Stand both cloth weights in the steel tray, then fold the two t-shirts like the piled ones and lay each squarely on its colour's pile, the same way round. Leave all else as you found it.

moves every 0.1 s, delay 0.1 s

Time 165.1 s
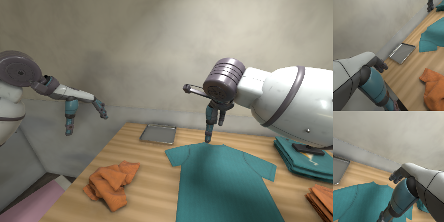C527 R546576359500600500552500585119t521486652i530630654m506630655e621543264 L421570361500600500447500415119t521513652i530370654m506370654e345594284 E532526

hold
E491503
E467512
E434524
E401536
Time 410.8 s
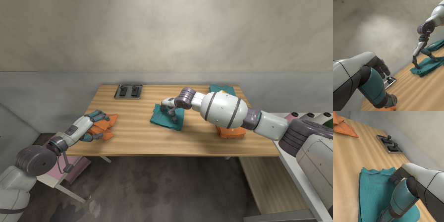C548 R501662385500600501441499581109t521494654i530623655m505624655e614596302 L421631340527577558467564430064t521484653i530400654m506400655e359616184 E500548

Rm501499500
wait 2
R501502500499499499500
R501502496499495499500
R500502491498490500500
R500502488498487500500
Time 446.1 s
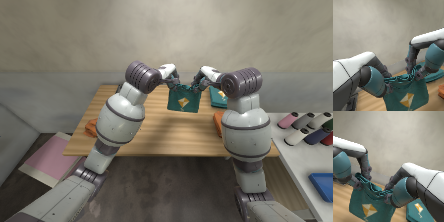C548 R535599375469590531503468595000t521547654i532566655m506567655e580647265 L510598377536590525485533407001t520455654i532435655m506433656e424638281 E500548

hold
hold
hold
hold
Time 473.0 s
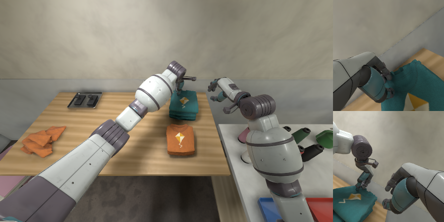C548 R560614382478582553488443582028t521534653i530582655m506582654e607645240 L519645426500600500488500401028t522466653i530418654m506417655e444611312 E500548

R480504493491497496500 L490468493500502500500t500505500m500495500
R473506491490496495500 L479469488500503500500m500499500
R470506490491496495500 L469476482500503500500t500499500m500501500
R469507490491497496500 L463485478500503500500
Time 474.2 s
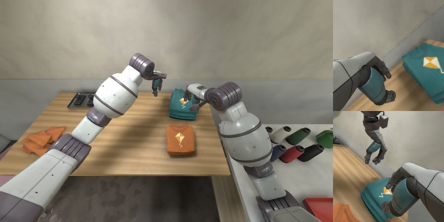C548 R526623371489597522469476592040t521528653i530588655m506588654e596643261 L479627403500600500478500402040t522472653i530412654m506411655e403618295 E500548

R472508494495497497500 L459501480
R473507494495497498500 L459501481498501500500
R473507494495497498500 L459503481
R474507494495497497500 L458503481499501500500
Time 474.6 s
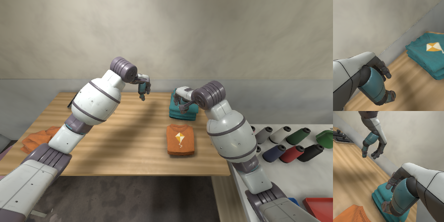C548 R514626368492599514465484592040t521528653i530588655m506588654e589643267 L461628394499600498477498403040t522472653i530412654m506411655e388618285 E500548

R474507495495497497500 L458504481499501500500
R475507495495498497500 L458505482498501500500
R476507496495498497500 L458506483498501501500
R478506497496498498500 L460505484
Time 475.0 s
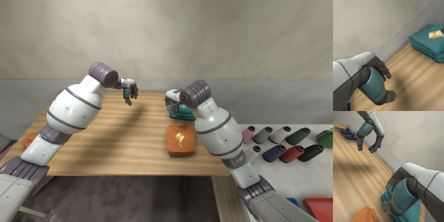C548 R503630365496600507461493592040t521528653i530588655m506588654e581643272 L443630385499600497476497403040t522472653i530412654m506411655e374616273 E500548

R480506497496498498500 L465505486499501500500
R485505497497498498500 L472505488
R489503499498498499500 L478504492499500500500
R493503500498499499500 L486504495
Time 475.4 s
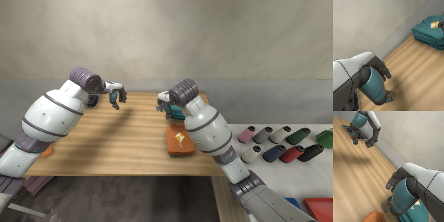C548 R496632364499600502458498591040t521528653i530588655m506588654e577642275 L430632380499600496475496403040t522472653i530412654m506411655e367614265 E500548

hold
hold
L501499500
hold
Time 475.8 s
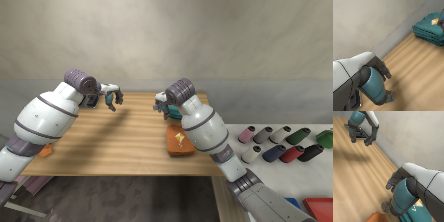C548 R494632363500600500457500590040t521528653i530588655m506588654e575642276 L426633378499600495475495403040t522472653i530412654m506411655e365613263 E500548

hold
hold
B500501500
B499504500
B498507500
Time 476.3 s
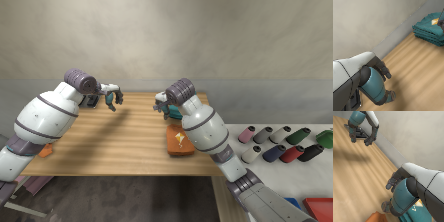C548 R494632363500600500457500590040t521528653i530588655m506588654e575642276 L426632378499600495475495403040t522472653i530412654m506411655e364613263 E500548

B498510500
B498512500
B497515500
R500500500 B496517500
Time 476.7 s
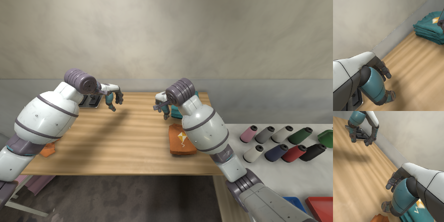C548 R494632363500600500457500590040t521528653i530588655m506588654e575642276 L427632378499600495475495403040t522472653i530412654m506411655e365613263 E500548

B496520500
B496522500
B495524500
B494526500
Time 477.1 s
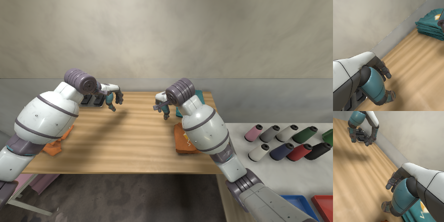C548 R494632363500600500457500590040t521528653i530588655m506588654e575642276 L426632378499600495475495403040t522472653i530412654m506411655e365613263 E500548

B494529500
B494531500
B494532500
B493534500
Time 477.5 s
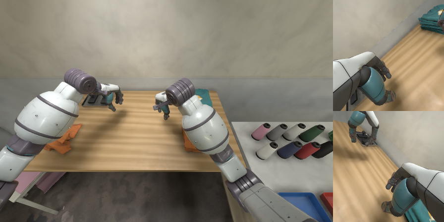C548 R494632363500600500457500590040t521528653i530588655m506588654e575642276 L426632378499600495475495403040t522472653i530412654m506411655e364613263 E500548

B493535500
B492536500
B492537500
B492538500
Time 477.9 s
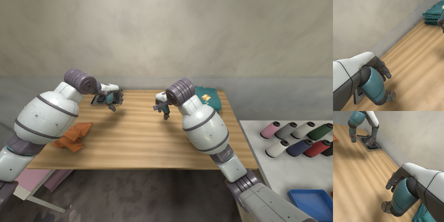C548 R494632363500600500457500590040t521528653i530588655m506588654e573642275 L426632378499600495475495403040t522472653i530412654m506411655e363613263 E500548

B492539500
B492540500
B492540500
B492540500
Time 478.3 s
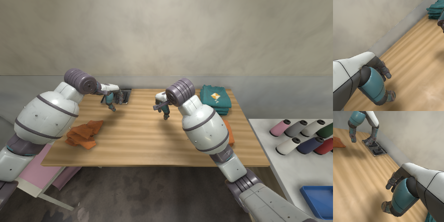C548 R494632363500600500457500590040t521528653i530588655m506588654e575642276 L426632378499600495475495403040t522472653i530412654m506411655e365613263 E500548

B492540500
B492540500
B492539500
B492538500
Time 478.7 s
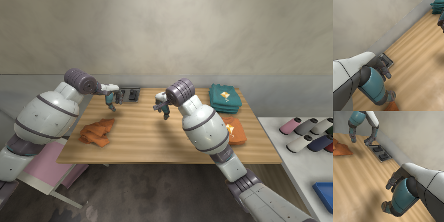C548 R494632363500600500457500590040t521528653i530588655m506588654e573642275 L427632378499600495475495403040t522472653i530412654m506411655e363613263 E500548

B492537500
B492537500
B492536500
B493534500
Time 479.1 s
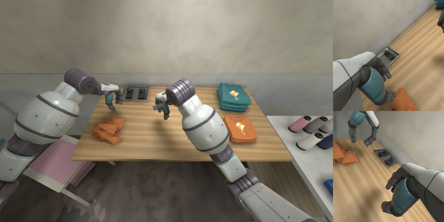C548 R494632363500600500457500590040t521528653i530588655m506588654e573642275 L426632378499600495475495403040t522472653i530412654m506411655e363613263 E500548

B494532500
B494530500
B494529500
B494527500
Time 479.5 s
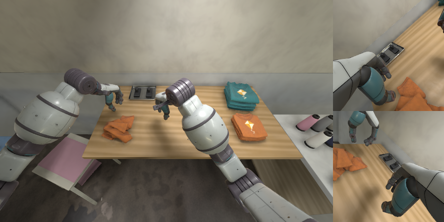C548 R494632363500600500457500590040t521528653i530588655m506588654e574642275 L427632378499600495475495403040t522472653i530412654m506411655e363613263 E500548

B495525500
B495523500
B496520500
B497517500
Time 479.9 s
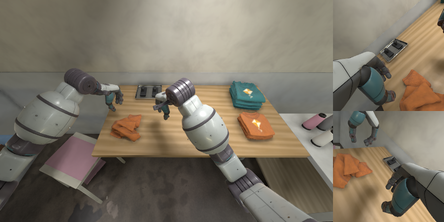C548 R494632363500600500457500590040t521528653i530588655m506588654e576642276 L427632378499600495475495403040t522472653i530412654m506411655e365613263 E500548

B497515500
B497513500
B498510500
B499507500
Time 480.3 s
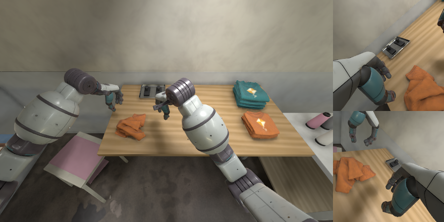C548 R494632363500600500457500590040t521528653i530588655m506588654e575642276 L427632378499600495475495403040t522472653i530412654m506411655e365613263 E500548

B499504500
hold
hold
hold
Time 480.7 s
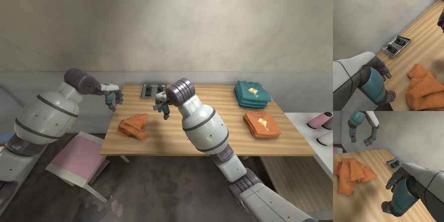C548 R494632363500600500457500590040t521528653i530588655m506588654e576642276 L427632378499600495475495403040t522472653i530412654m506411655e365613263 E500548

hold
hold
R498501499502497501500
R496502499504494503500
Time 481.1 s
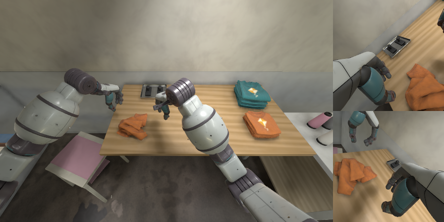C548 R494632363500600500457500590040t521528653i530588655m506588654e575642276 L427632378499600495475495403040t522472653i530412654m506411655e365613263 E500548

R493504498505491505500
R491505498507489506500
R491506498507487506500
R491508498507487506500
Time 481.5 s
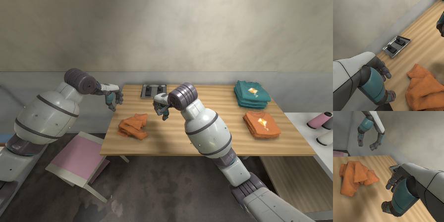C548 R491634363493599509444489582040t521528653i530588655m506588654e580644270 L427632378499600495475495403040t522472653i530412654m506411655e365614263 E500548

R491508499508488507500
R490509499508488507500
R491509499507487507500
R490509499507487507500
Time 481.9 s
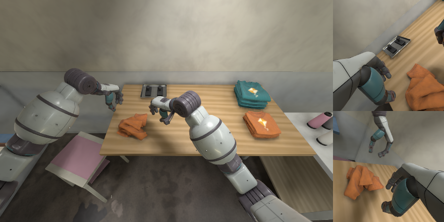C548 R487637363483597516433476570040t521528653i530588655m506588654e584645266 L427632378499600495475495403040t522472653i530412654m506411655e365613263 E500548

R490510500506488507500
R490511500505488508500
R489511500505487509500
R489512500504487509500
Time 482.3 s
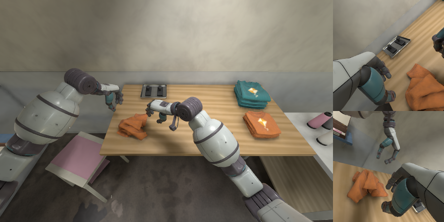C548 R481641363468592521424462552040t521528653i530588655m506588654e591645262 L427632378499600495475495403040t522472653i530412654m506411655e365613263 E500548

R490513501504488509500
R490514502504488510500
R489515502504487510500
R489515502504488509500
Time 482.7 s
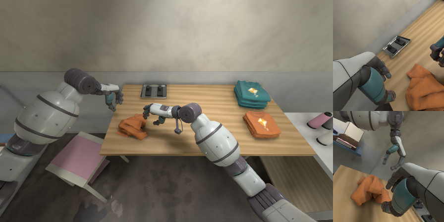C548 R476646363454587520422450536040t521528653i530588655m506588654e593644263 L427632378499600495475495403040t522472653i530412654m506411655e365613263 E500548

R490513502503489508500
R490512502503490507500
R492509502502492506500
R495508501501495504500
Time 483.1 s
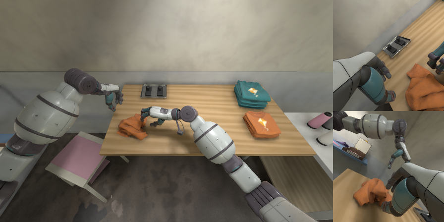C548 R471651363441579515423439520040t521528653i530588655m506588654e590644265 L427632378499600495475495403040t522472653i530412654m506411655e365613263 E500548

R497504500501497502500
hold
hold
hold
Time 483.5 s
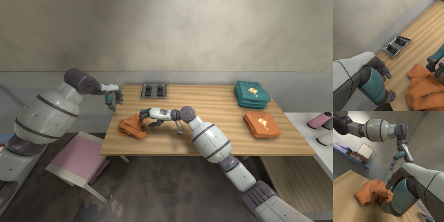C548 R469653364437576513425436515040t521528653i530588655m506588654e587645265 L427632378499600495475495403040t522472653i530412654m506411655e365613263 E500548

hold
hold
R501500500
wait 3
R498501501
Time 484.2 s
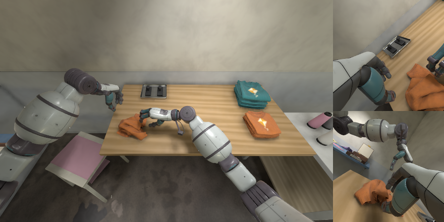C548 R470653364437577513425436515040t521528653i530588655m506588654e587644265 L427632378499600495475495403040t522472653i530412654m506411655e365613263 E500548

R495502503
R492503504
R490503505
R489503506
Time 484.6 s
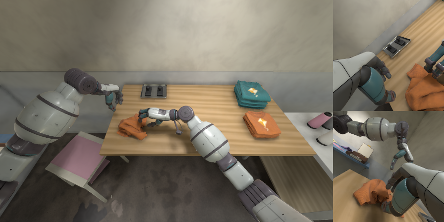C548 R467654365437577513425436515040t521528653i530588655m506588654e585645266 L427632378499600495475495403040t522472653i530412654m506411655e365613263 E500548

R489503506
R489502506
R489502506
R488502505
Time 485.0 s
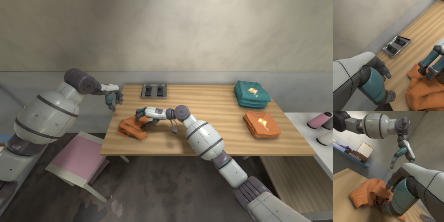C548 R462656368437577513425436515040t521528653i530588655m506588654e580644269 L427632378499600495475495403040t522472653i530412654m506411655e365613263 E500548

R488501504
R488501504
R488500503
R489500501
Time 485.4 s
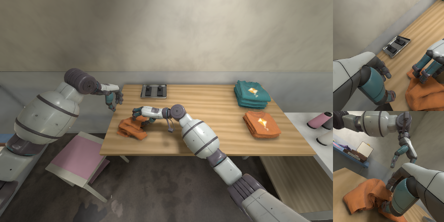C548 R456656369437577513425436515040t521528653i530588655m506588654e576644271 L427632378499600495475495403040t522472653i530412654m506411655e365613263 E500548

R491500501
R493501501
R494500500
R497500500
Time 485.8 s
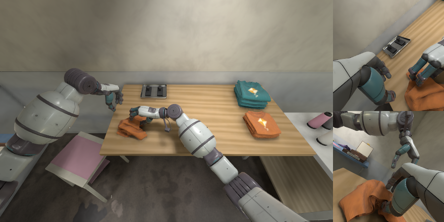C548 R453656369437577513425436515040t521528653i530588655m506588654e573644272 L427632378499600495475495403040t522472653i530412654m506411655e365613263 E500548

hold
R500500500
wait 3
R500501499t500504500i500497500m500497500
Rt500505500i500495500m500496500
